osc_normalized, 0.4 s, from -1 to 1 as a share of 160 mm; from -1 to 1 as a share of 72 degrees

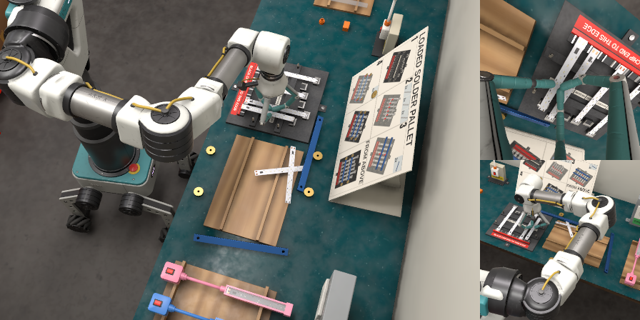R 597 -11 12, 1 0 -100, 19 98 0, 7, tips 0 -17 167, 5 4 167, -5 4 167. Base. Camera 674 -792 1253, -10 45 -89, 99 15 -4

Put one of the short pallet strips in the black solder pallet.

[0.003, 0.003, -0.027, 0.005, 0.001, -0.005, 1.00, 0.000, 0.000, 0.000, 0.000, 0.000, 0.000, 0.000, 0.000, 0.000, 0.000, 0.000, 0.000]
